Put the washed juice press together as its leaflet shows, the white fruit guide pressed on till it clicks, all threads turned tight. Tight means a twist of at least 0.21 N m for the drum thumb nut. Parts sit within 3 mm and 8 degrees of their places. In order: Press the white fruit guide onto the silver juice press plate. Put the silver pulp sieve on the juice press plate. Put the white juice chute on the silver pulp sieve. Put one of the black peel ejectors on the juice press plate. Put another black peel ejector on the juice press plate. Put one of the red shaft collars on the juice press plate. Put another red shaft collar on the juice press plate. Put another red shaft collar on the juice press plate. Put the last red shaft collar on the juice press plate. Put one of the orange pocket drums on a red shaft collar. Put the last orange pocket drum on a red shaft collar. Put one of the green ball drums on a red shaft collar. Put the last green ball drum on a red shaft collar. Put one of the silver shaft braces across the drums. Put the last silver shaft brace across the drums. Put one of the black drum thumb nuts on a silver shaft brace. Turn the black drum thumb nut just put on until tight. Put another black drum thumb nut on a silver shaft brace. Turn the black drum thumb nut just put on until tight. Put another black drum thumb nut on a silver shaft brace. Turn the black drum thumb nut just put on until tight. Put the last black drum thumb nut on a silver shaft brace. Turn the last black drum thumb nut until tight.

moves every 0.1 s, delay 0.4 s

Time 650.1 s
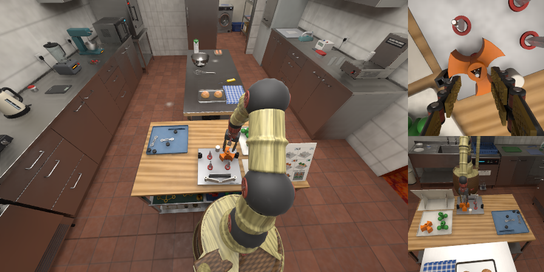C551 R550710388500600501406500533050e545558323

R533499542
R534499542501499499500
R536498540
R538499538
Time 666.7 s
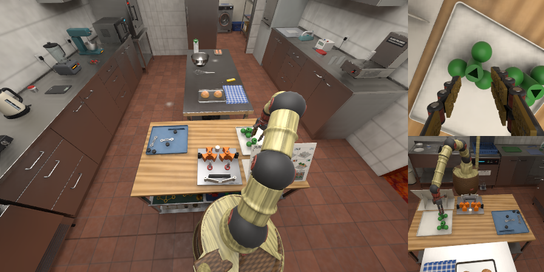C552 R607716415499600500446500584049e575579340

hold
R498498498
hold
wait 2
R500505497500499500500
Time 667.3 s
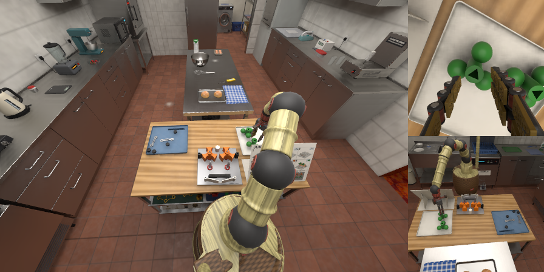C552 R607716415500600500446500584049e575579340

R501512496500498500500
R501517496
R500516499
R499515499
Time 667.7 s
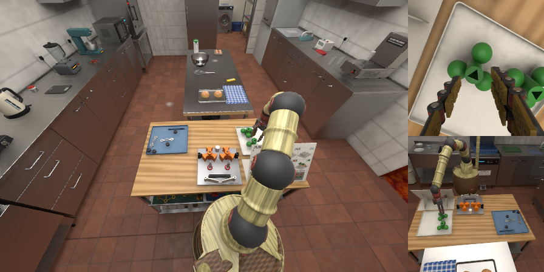C551 R606716415500600500446500584049e575579340

R499512499
R500506499
hold
hold
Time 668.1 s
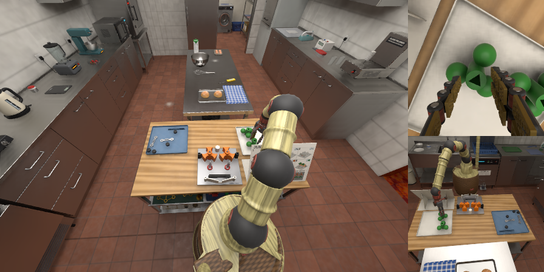C552 R607724414500600500444500583049e576583342

hold
hold
R499498499500500500460
R499498499500500500460
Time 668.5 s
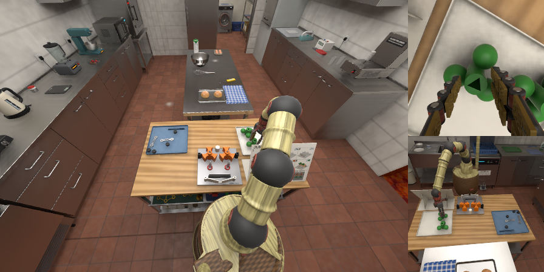C552 R607727414500600500444500583049e576585343

R500498499500500500460
hold
R500498498500500500460
R499498498500500500460
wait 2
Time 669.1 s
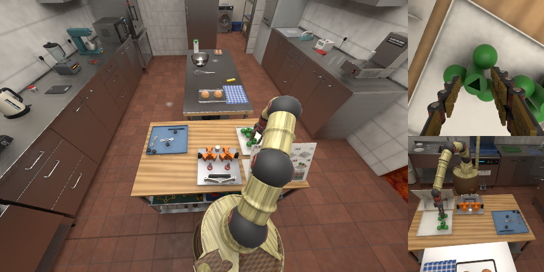C552 R607727414500600500444500583047e576585343

hold
hold
R499491499
R499480499
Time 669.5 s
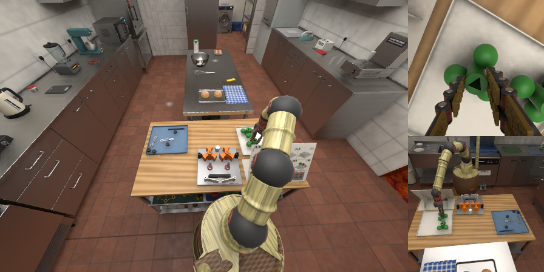C552 R607727414500600500444500583035e576585343

R500468500
R500462499
R500462498
R500463498
